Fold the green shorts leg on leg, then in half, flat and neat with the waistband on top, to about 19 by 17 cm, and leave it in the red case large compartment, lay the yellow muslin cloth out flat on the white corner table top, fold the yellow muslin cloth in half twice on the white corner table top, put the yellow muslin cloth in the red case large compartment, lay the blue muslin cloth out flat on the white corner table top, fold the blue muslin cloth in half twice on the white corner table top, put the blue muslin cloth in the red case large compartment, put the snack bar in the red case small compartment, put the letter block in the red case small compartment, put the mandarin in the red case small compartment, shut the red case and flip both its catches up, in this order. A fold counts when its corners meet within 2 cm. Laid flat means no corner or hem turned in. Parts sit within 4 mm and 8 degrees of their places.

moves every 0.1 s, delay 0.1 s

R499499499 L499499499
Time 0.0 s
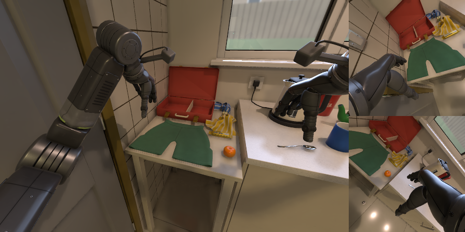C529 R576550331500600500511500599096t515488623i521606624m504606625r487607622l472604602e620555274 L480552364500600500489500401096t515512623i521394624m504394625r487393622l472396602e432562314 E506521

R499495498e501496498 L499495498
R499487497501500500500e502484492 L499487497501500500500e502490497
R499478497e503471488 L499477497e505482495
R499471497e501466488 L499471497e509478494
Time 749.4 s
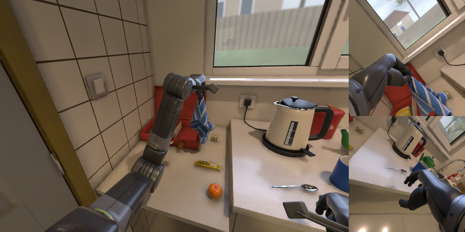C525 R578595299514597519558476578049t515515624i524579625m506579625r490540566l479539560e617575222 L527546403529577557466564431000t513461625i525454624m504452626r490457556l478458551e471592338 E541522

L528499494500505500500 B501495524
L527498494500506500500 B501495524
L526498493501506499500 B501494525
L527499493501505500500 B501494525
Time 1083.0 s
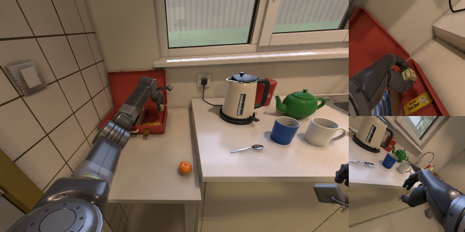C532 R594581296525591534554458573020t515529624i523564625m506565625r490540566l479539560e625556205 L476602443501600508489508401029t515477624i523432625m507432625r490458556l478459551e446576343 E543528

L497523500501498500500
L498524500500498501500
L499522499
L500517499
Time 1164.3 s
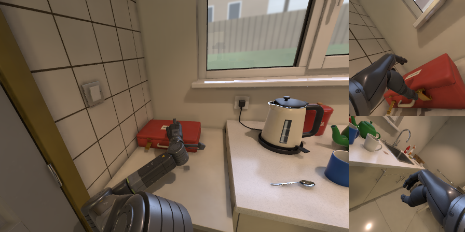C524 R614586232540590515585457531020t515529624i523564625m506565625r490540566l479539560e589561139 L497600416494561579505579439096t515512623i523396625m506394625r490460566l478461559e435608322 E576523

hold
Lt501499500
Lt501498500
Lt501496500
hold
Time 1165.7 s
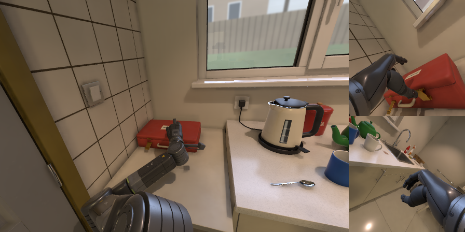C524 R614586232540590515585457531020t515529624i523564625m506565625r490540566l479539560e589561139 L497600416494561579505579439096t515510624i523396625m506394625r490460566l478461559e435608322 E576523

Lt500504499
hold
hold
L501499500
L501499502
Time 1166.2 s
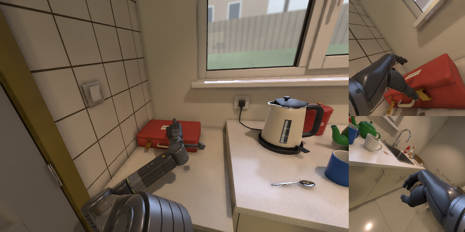C524 R614586232540590515585457531020t515529624i523564625m506565625r490540566l479539560e589561139 L497600416494561579505579439096t515513623i523396625m506394625r490460566l478461559e435608322 E576523

L502499503e500497504
L502498503
L502498502
L502498502
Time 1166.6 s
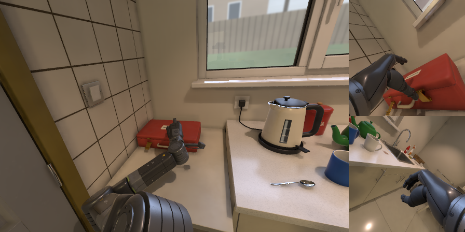C524 R618586233540591515585457531020t515529624i523564625m506565625r490540566l479539560e593562140 L500600418494561579505579439096t515513623i523396625m506394625r490460566l478461559e439608324 E576523

L502499502
L502499503
L502499503t500499500
L502499503
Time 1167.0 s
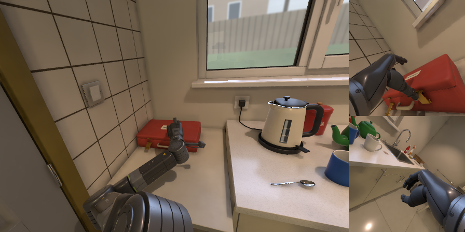C524 R618586233540590515585457531020t515529624i523564625m506565625r490540566l479539560e593562140 L501600420494561579505579439096t515513623i523396625m506394625r490460566l478461559e439608325 E576523

L502498502
L502498502
L501498502
L502499503
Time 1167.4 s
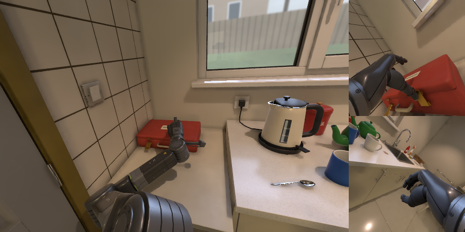C524 R618586233540590515585457531020t515529624i523564625m506565625r490540566l479539560e593562140 L501600421494561579505579439096t515513622i523396625m506394625r490460566l478461559e440608326 E576523

hold
Lt501498501
hold
Lt502497501
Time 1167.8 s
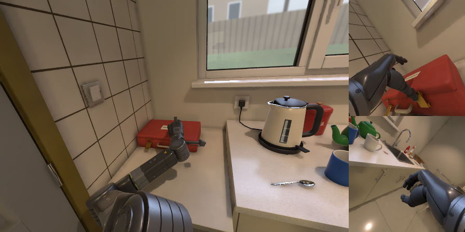C524 R618586233540590515585457531020t515529624i523564625m506565625r490540566l479539560e593562141 L502600422494561579505579439096t514514621i523396625m506394625r490460566l478461559e440607326 E576523

Lt502496501
L500499499t503496501
L499499495t503497501
L497500491t502500500
L494500487500499501500t501503499
L492500486t499501501e491499490
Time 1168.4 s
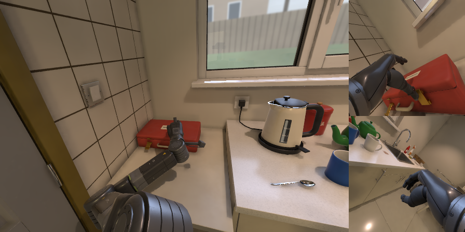C524 R618586233540591515585457531020t515529624i523564625m506565625r490540566l479539560e593562140 L500600418493561579505579439096t516514621i523396625m506394625r490460566l478461559e439608324 E576523

L490500489500498500500
L488500493500498500500t499498501
L486501496500497500500
L485501498501497500500
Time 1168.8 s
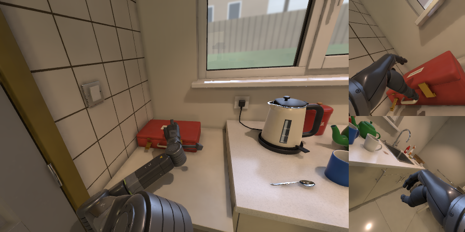C524 R618586233540590515585457531020t515529624i523564625m506565625r490540566l479539560e593562140 L495601416491561579506579439096t515512623i523396625m506394625r490460566l478461559e436609320 E576523

L483502498501497500500
L481502498500497500500e492499489
L480502498500496500500e492497491
L480502499500496500500
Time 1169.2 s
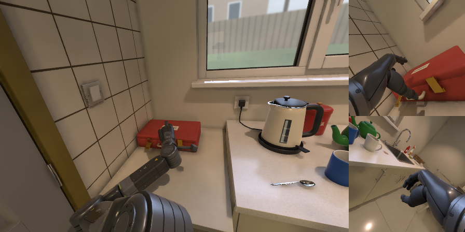C524 R618586233540590515585457531020t515529624i523564625m506565625r490540566l479539560e593562140 L487602415488561579509579440096t515512623i523396625m506394625r490460566l478461559e433609315 E576523

L479503500500497501500
L479503500500497501500
L480503500501497500500
L481503500501496500500
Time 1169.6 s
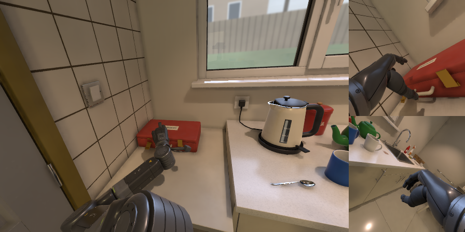C524 R614586232540590515585457531020t515529624i523564625m506565625r490540566l479539560e589561139 L475603415484561578511580441096t515512623i523396625m506394625r490460566l478461559e427609310 E576523

L481503500500496500500e495499492
L482503500500497500500e494497492
L482503501500497500500e495498492
L482503501500497500500e497500492
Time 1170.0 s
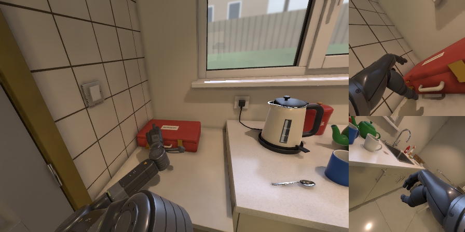C524 R618586233540590515585457531020t515529624i523564625m506565625r490540566l479539560e593562140 L470605416481560577514580441096t515512623i523396625m506394625r490460566l478461559e429609307 E576523

L482504502500497500500e497501492
L482505502500497500500e498501493
L482506502500496500500e498501494
L482506502500496501500e498501494
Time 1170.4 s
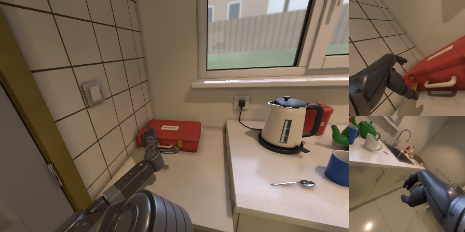C524 R614586232540590515585457531020t515529624i523564625m506565625r490540566l479539560e589561140 L459607416478561576517579442096t515512623i523396625m506394625r490460566l478461559e425608304 E576523

L483506502501497501500e499501495
L485506502501497500500
L486507503500497500500
L487507504500497500500
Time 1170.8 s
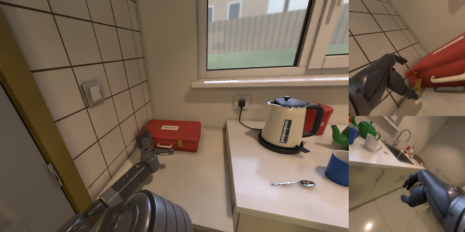C524 R614586232540590515585457531020t515529624i523564625m506565625r490540566l479539560e589561139 L451611418473560575520580443096t515512623i523396625m506394625r490460566l478461559e424609302 E576523

L488508504
L491509504
L494508504
L497505503
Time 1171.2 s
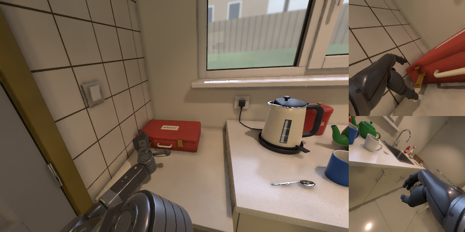C524 R614586232540590515585457531020t515529624i523564625m506565625r490540566l479539560e589561139 L448614419473560575520580443096t515512623i523396625m506394625r490460566l478461559e425611301 E576523

L499502502
hold
hold
hold
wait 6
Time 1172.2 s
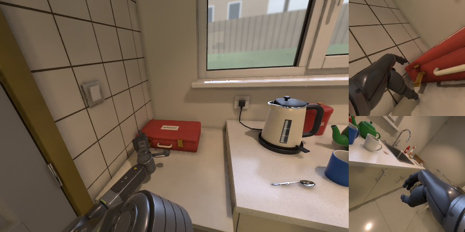C524 R614586232540590515585457531020t515529624i523564625m506565625r490540566l479539560e589561139 L447615420473560575520580443096t515512623i523396625m506394625r490460566l478461559e425611301 E576523

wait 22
L502499500
L502499502
L503499504
L503499505
L503499505
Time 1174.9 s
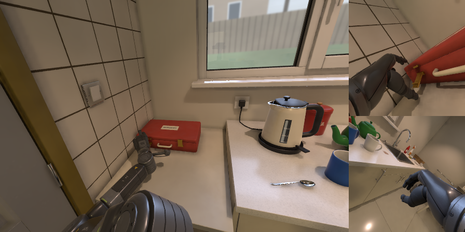C524 R614586232540590515585457531020t515529624i523564625m506565625r490540566l479539560e589561140 L448615422473560575520580443096t515512623i523396625m506394625r490460566l478461559e426611303 E576523

L503499505
L503499505
L504499505e500496507
L503499505499501500500e499496506
